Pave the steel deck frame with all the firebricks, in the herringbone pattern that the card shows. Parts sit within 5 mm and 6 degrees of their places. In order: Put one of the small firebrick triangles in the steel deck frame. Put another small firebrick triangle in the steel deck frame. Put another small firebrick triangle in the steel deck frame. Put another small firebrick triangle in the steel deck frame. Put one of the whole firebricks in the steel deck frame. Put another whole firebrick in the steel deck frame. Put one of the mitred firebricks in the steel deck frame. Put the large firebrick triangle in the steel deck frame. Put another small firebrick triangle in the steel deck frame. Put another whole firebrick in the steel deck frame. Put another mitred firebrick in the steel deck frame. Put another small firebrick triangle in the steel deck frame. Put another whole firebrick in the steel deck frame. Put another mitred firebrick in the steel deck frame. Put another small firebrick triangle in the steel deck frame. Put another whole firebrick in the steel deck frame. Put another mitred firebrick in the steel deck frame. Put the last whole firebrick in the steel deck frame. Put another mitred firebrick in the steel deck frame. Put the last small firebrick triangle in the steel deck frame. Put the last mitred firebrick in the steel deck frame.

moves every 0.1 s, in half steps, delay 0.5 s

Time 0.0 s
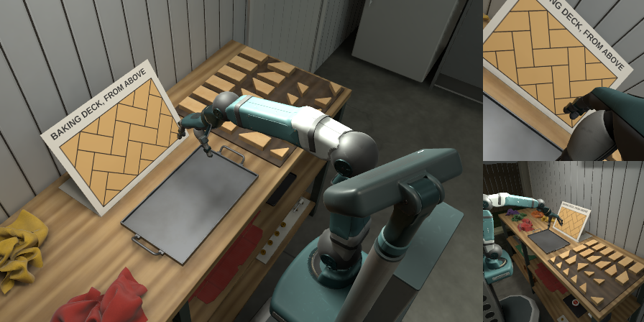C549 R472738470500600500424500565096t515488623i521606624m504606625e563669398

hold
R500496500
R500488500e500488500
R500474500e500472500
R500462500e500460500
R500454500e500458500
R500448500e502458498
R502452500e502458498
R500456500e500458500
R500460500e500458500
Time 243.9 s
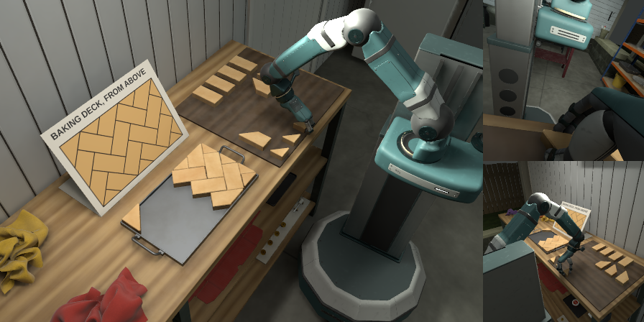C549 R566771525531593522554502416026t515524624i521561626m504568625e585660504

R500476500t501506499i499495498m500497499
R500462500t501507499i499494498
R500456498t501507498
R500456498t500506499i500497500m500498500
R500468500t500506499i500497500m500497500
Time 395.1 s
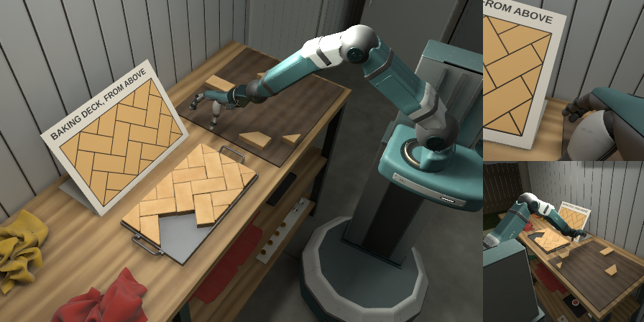C549 R475759524451585482439481577091t515494624i521599626m504599625e580661487

R538500620489530509500
R537500609489526509500
R534502599491524507500
R528500575494518505500
R520500550496512504500
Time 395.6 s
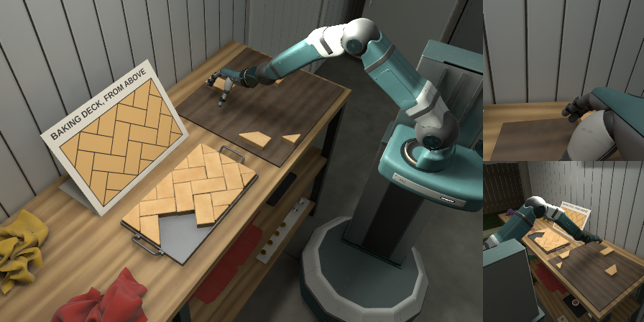C549 R485758555441579487464489593091t515494624i521599626m504599625e585664499

R510498527
R505500510
hold
hold
R488514497
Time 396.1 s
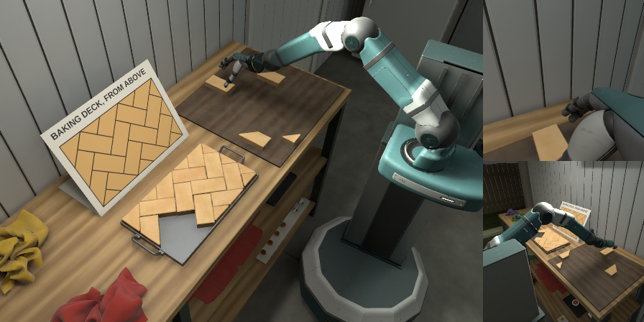C549 R493758580433574493485495599091t515494624i521599626m504599625e588669509

R476530494500498502500
R478540494500498500500
R488540497500498500500
R496538500
R498536500502498498500
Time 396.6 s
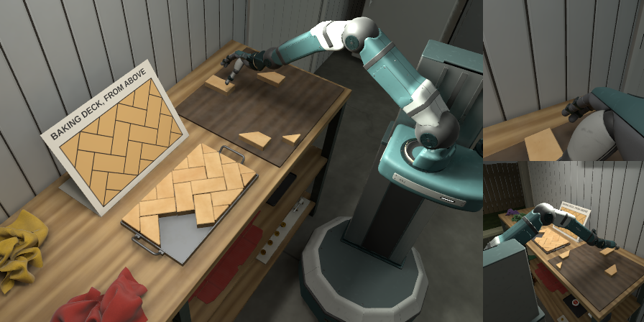C549 R494758582433574494486496599091t515494624i521599626m504599625e588670511

R498526500503494488500
R496510502504488478500
R496502504507480466500
R494500503509470459500t496502500
R492500501514464457500
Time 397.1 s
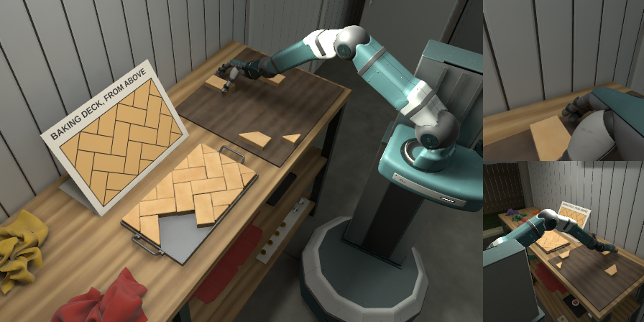C549 R490769581433574493485496599091t515494624i521599626m504599625e584678512

R490500499515460461500t495503500
R492498499517458463500
R492498499519456467500
R492498497522456472500i501499500
R492498495524454474500t499501501
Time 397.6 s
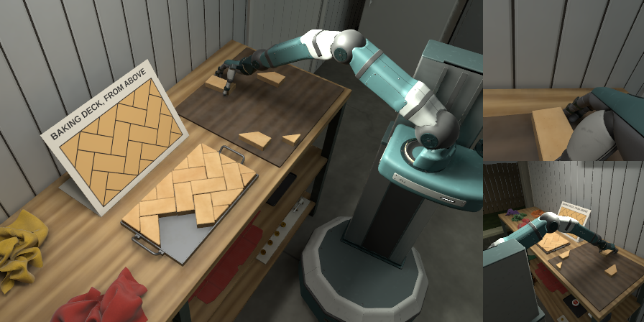C549 R489771582457589487466497594092t517493624i521600625m504599625e583681513

R493498493524454476500t500501501
R493500493524458480500i500499500
R494500496519468486500t501501500
R498500498513478491500i500498500
R500500498502496498500
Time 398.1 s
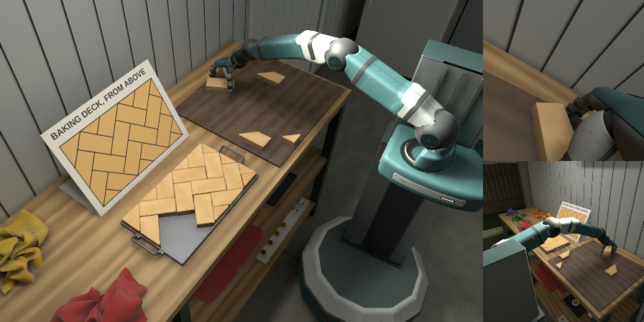C549 R489772582491599494432498573090t513495624i521600625m504599625e580689514

R500500500492512505500
R502500502487520509500
R502500502489520509500t500499500
R500498500494512505500i500501500
R500498500
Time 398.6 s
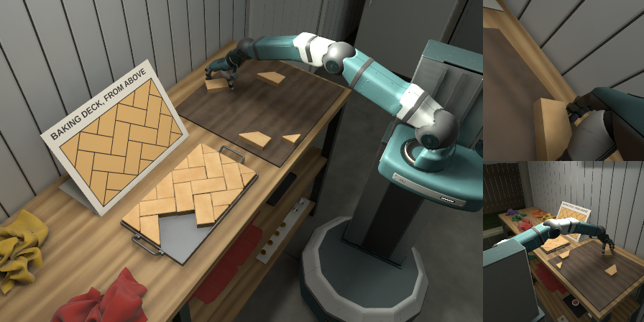C549 R488772582505599511413499549090t515495625i521599625m504599625e579691513

hold
hold
R500500500498508506500t501511500i500487500m501488500
R502500500493516511500
R504500500491524517500t500509499i500489500m500488500
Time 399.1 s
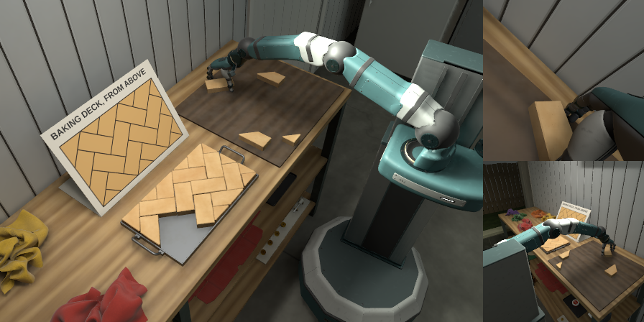C549 R488771582500600502421499561090t514494625i521599625m504599625e579691514

R504500500488530525500i500501500m500495500
R504500500486536529500t500503500
R504500500483536533500t500503500i500496500
R506502500483536535500t500509500i500490500m500497499
R506502500481536535500t500502500i500496500m500499500
R506502500481532533500
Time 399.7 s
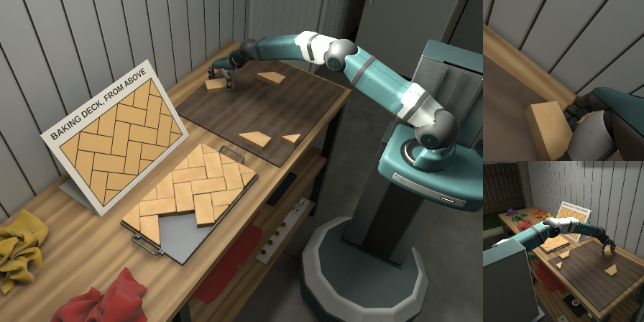C549 R488772582492600498428495569068t515505625i521588625m504588625e580689513

R504504500483528531500
R504504500486522525500
R502502500491516517500
R502500500495508510500
hold
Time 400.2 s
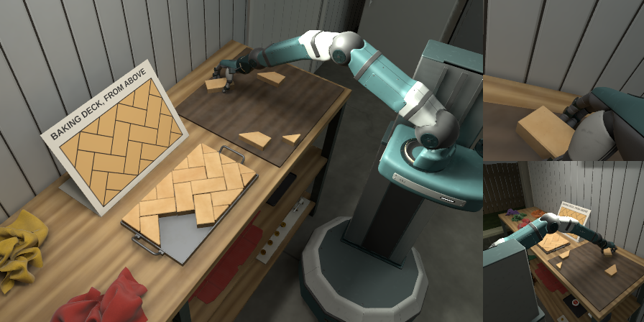C549 R488772581461592492457490590057t515511624i521582625m504584625e582682513

hold
hold
Rt500504500i500495500m500495500
hold
Rt500504500i500495500m500495500
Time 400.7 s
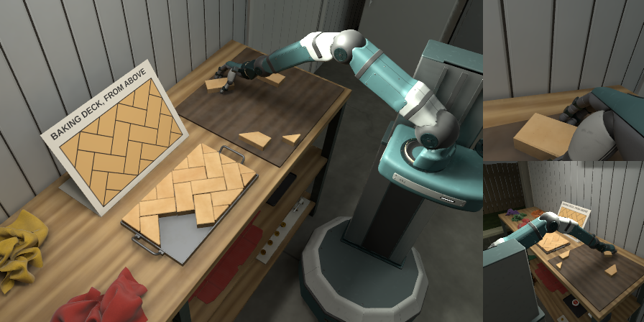C549 R488772581442581491476494597060t515509624i521585625m504585625e583681513

Rt500504500i500495500m500495500
Rt500504500i500495500m500495500
R500500500t500501500i500499500m500499500
Rt501509499i500495499m500497499
Rt501519497i500489498m500495498
Rt502524496i499485498m500492498
hold
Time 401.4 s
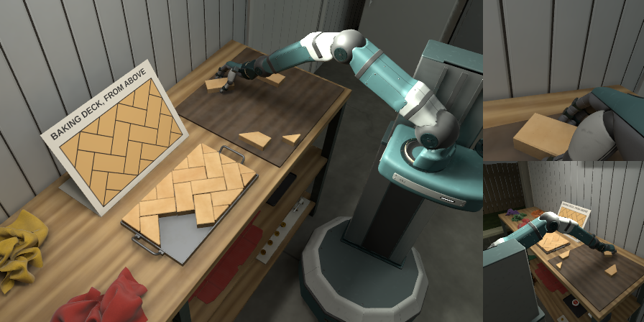C549 R488772582442581491476493597050t515513625i521579625m504578626e583681513

R500496500t501525495i499484497m500490498
R500490500
R500476500
R500458500
R500450500
R502452500
R500464500
R500482500
hold
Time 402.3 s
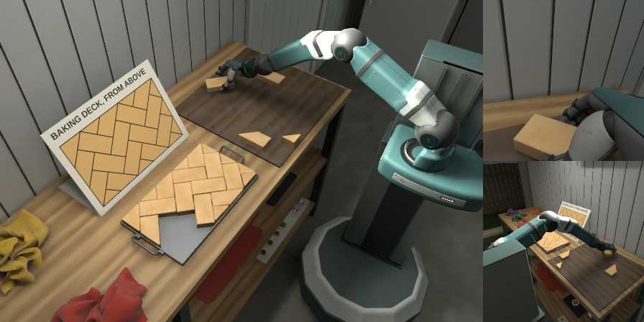C549 R488769581442581491476493597048t514515624i520577625m504577625e583680513

hold
R513498491
R526498482
R539496471
R551498460
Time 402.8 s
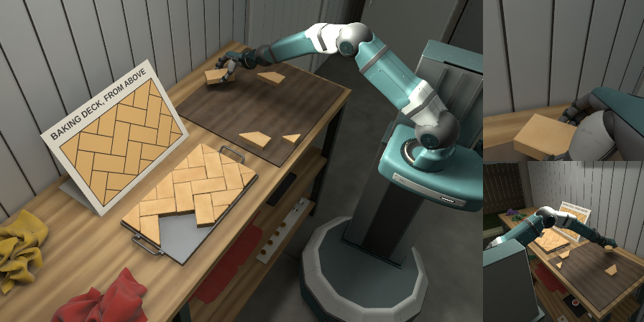C549 R488760582442581491476493597048t514515624i520577625m504577625e585674511

R564498449
R573498444
R569498448
R558498455498500500500t504525495m500491498
R543500465
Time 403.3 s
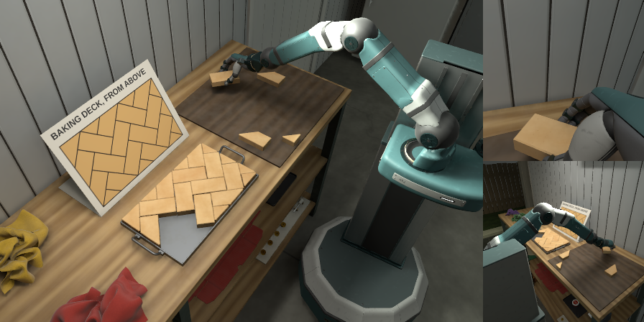C549 R494760577442581491476493597048t514515624i520577625m504577625e587670509

R528500476
R513500487
hold
R500498498
R500496500500500500500
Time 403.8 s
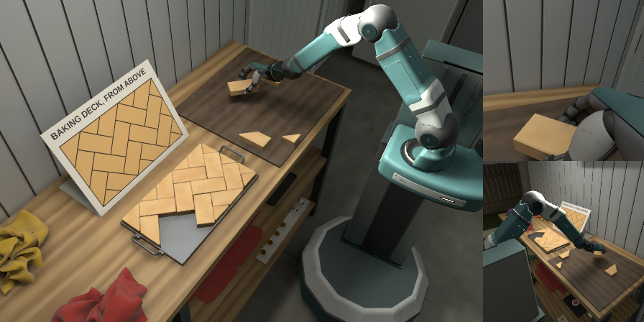C549 R512760564442581492477493597048t515515624i520577625m504577625e595656503

hold
hold
Rt501525495 B501500500
B506500500
B514500501
B522500501
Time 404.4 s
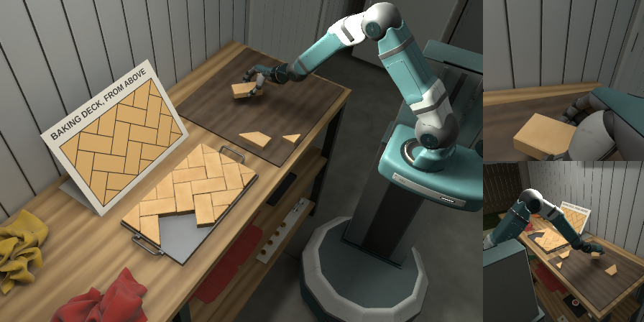C549 R514760562442581492477493597047t515515624i520577625m504577625e597654502

B529500500
B535500500
B541500500
B547500502
B553500503
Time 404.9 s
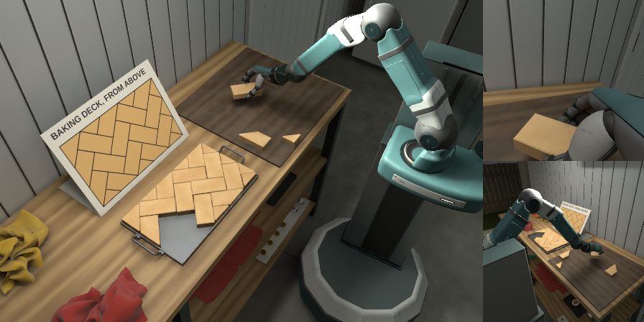C549 R513760559442581491477494597047t514515624i520577625m504577625e595654499

B558500503
B562500504
B566500505
B569500505
B571500505
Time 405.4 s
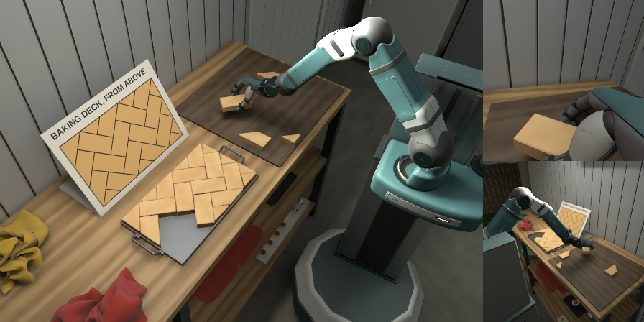C549 R502760541442581491476494597047t514515624i520577625m504577625e585654482

B572500506
B573500506
B573500505
B572500505
B571500505
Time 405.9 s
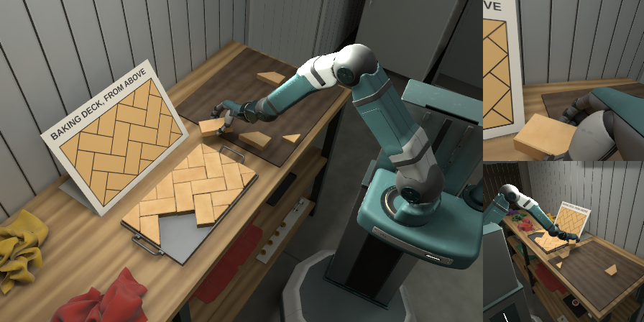C549 R484760509442581490475493596047t514515624i520577625m504577625e569654451

B568500505
B565500505
B561501505
B557501505
B553500503
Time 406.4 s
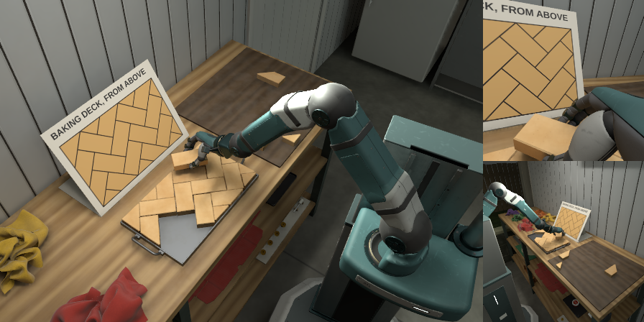C549 R465760472442581489473493596047t514515624i520577625m504577625e550654416

B547500501
B541500502
B534500503
B527500502
B520500502
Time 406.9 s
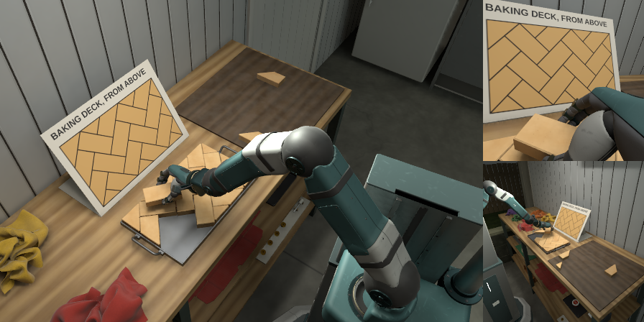C549 R447760439443581488471493595047t514515624i520577625m504577625e534654384

B513500501
hold
B501500492
B499500476
R502498500 B500500458
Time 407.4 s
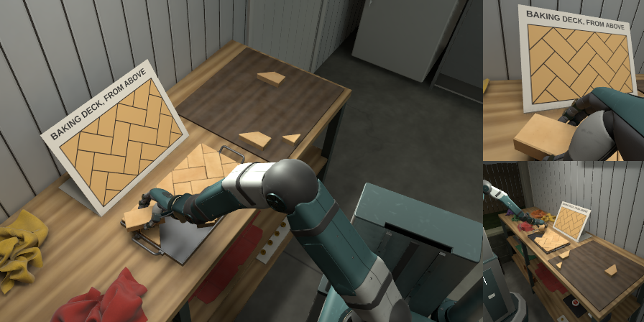C549 R438760419443581488470493595047t514515624i520577625m504577625e525654365

B500500445
R502498500 B500500437
B500500435
B500500440
B500500452
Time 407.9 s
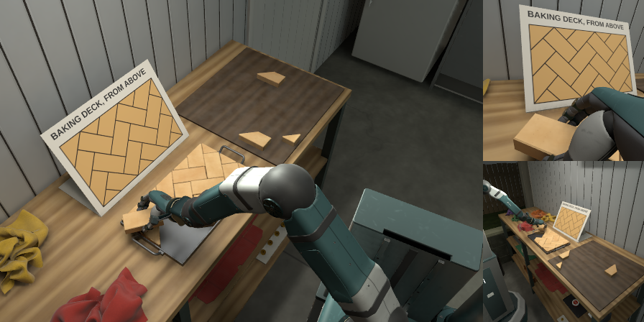C549 R439760420442581489473493596047t514515624i520577625m504577625e524654364

B500500467
R500498500 B500500485
R498498498
hold
hold
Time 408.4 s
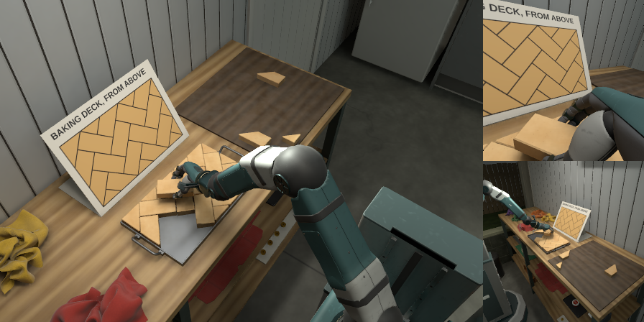C549 R460760449441581502495493600047t514515624i520577625m504577625e531654375

hold
R499498486500498500500
R497498468500496500500
R493498445500494500500
R492502425498492500500
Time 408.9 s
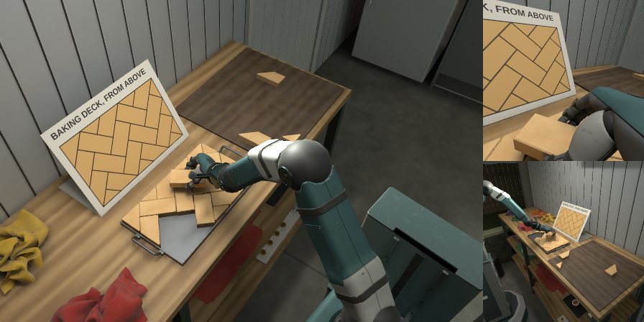C549 R467760456442581506501493600047t514515624i520577625m504577625e533654378

R488502405498488500500
R485502394500486500500
R486500401500486502500
R487500415498488502500
R489500435498490500500
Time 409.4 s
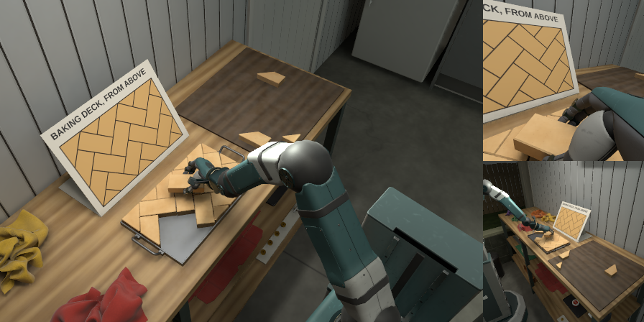C549 R466760449441581504498493600047t514515624i520577625m504577625e533652376

R492500455498492500500
R494500475
hold
R498498496
hold
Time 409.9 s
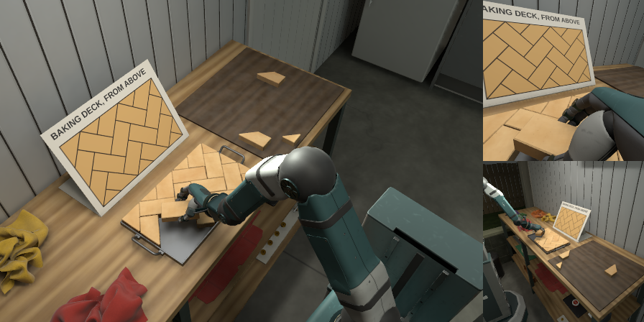C549 R463761425441580497487494599047t514515624i520577625m504577625e532646366

R500500498
R498512496500498500500
R499524492
R499530494
R500530496
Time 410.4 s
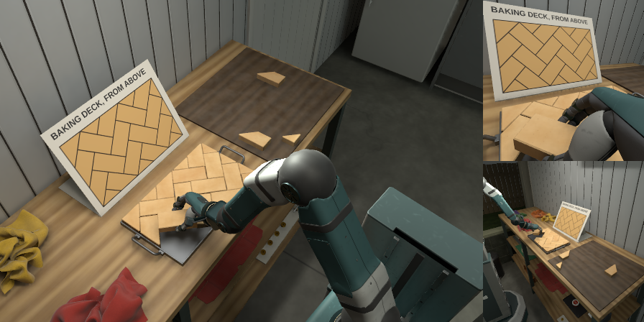C549 R462761419441581494483495598047t514515624i520577625m504577625e531645364

R500530498
R500526500
R500522500
R500516500
R498512500
